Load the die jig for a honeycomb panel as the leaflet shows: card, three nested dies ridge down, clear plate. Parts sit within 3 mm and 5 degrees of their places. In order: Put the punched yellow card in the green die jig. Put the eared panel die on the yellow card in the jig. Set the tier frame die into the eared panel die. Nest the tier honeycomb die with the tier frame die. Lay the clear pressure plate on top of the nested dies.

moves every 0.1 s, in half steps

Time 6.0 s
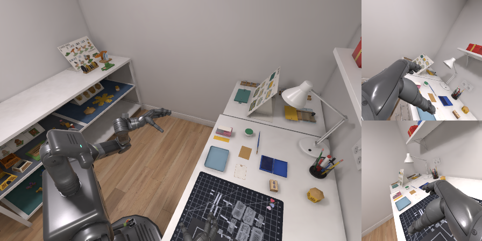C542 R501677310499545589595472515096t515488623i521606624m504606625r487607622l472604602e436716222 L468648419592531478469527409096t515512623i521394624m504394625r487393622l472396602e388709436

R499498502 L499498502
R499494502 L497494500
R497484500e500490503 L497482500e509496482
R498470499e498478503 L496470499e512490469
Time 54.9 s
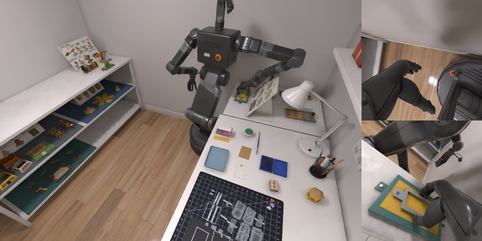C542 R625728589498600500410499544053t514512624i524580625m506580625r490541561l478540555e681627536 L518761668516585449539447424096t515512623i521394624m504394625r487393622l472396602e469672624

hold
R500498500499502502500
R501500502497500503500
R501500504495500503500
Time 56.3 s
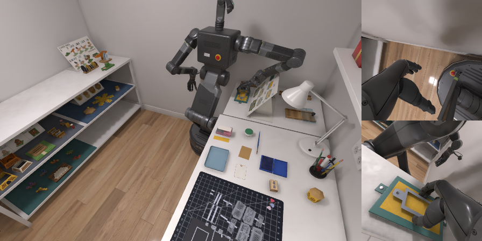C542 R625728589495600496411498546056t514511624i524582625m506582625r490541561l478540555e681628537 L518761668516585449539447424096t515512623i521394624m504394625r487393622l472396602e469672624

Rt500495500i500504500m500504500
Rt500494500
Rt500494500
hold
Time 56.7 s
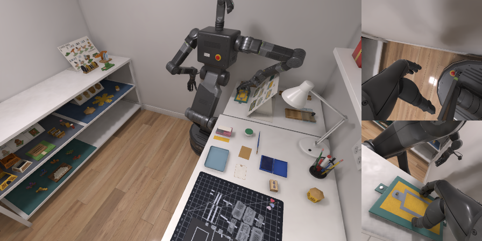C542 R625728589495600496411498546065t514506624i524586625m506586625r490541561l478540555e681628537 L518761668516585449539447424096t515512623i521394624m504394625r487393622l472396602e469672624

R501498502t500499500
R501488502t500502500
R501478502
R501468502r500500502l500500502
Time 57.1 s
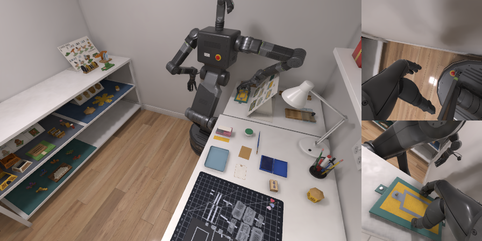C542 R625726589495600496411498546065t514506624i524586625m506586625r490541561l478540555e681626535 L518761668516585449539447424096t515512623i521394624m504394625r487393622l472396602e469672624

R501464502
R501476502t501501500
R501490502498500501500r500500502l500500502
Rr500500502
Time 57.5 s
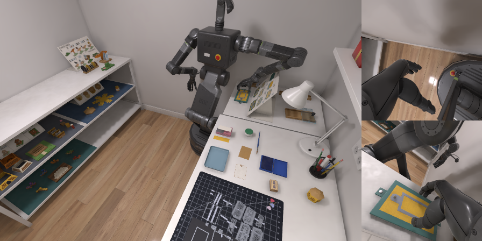C542 R625721588495600495411498546064t515507624i524586625m506586625r490541563l478540557e679624532 L518761668516585449539447424096t515512623i521394624m504394625r487393622l472396602e469672624

Rr500500502
Rr500500502l501500501 L501498502
R499490502r500499501e491496488 L501488502e520496474
R499474502l501499501e487486481 L501474502e541490452
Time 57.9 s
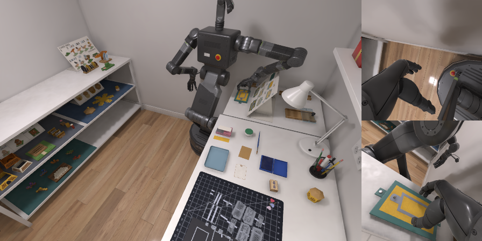C542 R625720589495600495411498546064t515507624i524586625m506586625r490541566l479540559e679624531 L518760668516584449539447424096t515512623i521394624m504394625r487393622l472396602e470672623

R500462500e485474481 L501464502e551482445
R502464501e488472485 L500466500e551480451
R502474501e490482486 L500474500e550488455
Re493494489 Le541500466
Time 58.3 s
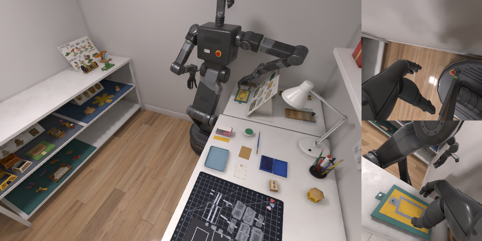C542 R625713588495600495411498546064t515507624i524586625m506586625r490540566l479539559e676619528 L518753668516584449539447424096t515512623i521394624m504394625r487393622l472396602e481669612

hold
hold
hold
hold
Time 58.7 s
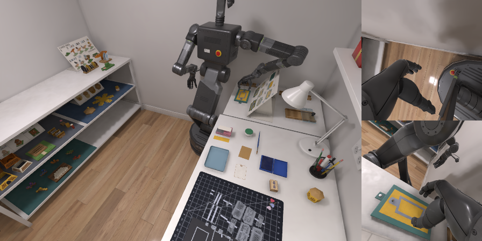C542 R625713588495600495411498546064t515507624i524586625m506586625r490540566l479539559e676619528 L518753668516585449539447424096t515512623i521394624m504394625r487393622l472396602e483669610

B498502500
B490510500
B479520500
B471527500
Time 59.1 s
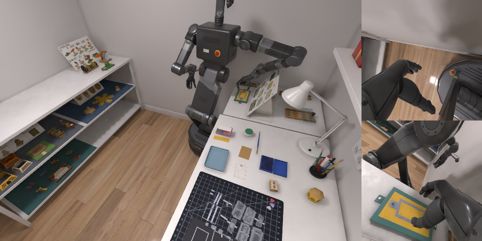C542 R621714588495600495411497546064t515507624i524586625m506586625r490540566l479539559e670619527 L513753667515585449539447424096t515512623i521394624m504394625r487393622l472396602e477669610

B470529501
B475524501
B487513500
hold
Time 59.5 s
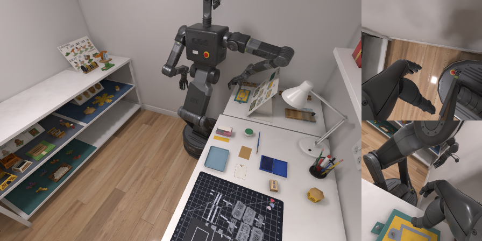C542 R603713586496600495411499546064t515507624i524586625m506586625r490540566l479539559e656619525 L496753665517584449538447424096t515512623i521394624m504394625r487393622l472396602e463669608

hold
hold
hold
hold
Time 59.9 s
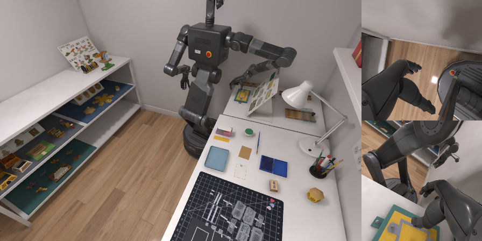C542 R607714587495600495411498546064t515507624i524586625m506586625r490540566l479539559e656619525 L499753666516585449539447425096t515512623i521394624m504394625r487393622l472396602e463669608

hold
hold
hold
hold
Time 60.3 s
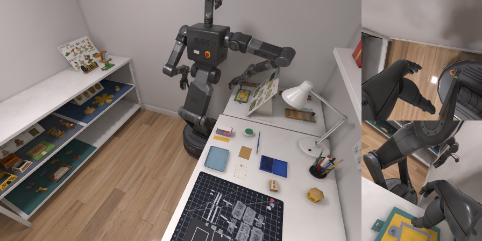C542 R605713586495600495411498546064t515507624i524586625m506586625r490540566l479539559e656619525 L498753665516585449539447424096t515512623i521394624m504394625r487393622l472396602e463669608

hold
Ri500501500
Rt500497501i499505501m499493498
Rt500491501i496511501m499477487
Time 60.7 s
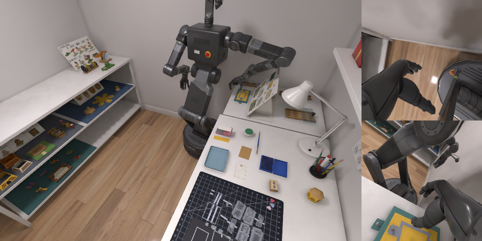C542 R605713586495600495411498546065t515506624i524588626m506585625r490540566l479539559e656619525 L498753665516585449539447424096t515512623i521394624m504394625r487393622l472396602e463669608

Rt500485500i494516499m499461466
Rt500485498i493514497m500469459
Rt500490498m501483465
hold
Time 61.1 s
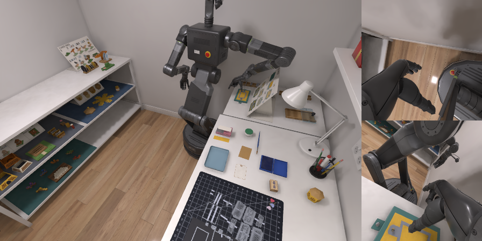C542 R605713586495600495411498546070t515490624i516605624m506546582r490540566l479539559e656619525 L498753665516585449539447424096t515512623i521394624m504394625r487393622l472396602e463669608

Rm501499492
Rm500499497
hold
hold
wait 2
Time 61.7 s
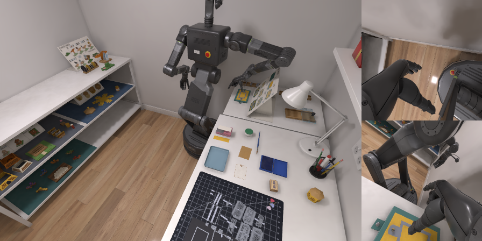C542 R605713586495600495411498546072t515488623i516606623m506544574r490540566l479539559e656619525 L498753665516585449539447424096t515512623i521394624m504394625r487393622l472396602e463669608

R512498520t500503501i499490502
R527498540502500499500t500509501i499484501
R544498565503498497500t500511501i500483496
R555500581503498497500t500511500i500487490
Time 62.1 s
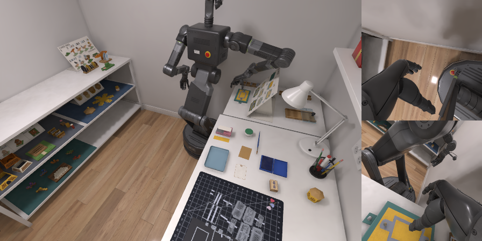C542 R611713593496600496411498545056t515496624i515590624m506544574r490540566l479539559e657623528 L498753665516585449539447424096t515512623i521394624m504394625r487393622l472396602e463669608

R560500592503498497500t500509497i501488483
R563500595503498497500t500510491i500495490
R565502594503498497500t501513483i501497493
R564504592505500495500t501510485i501499498
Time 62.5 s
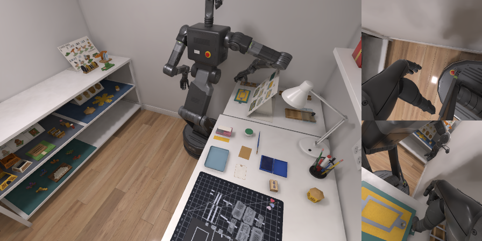C542 R624714613498600499410498544036t516510616i516579609m506544574r490540566l479539559e660632538 L498753665516585449539447424096t515512623i521394624m504394625r487393622l472396602e463669608

R565508594505500495500t500503500i501497498m500500499
R562514593503498497500t499498502i500499500m501500500
R558528586503498497500t499501498i499499499m501500500
R551542573t500504494i500498499m500500498r500501498l500500499e500536568
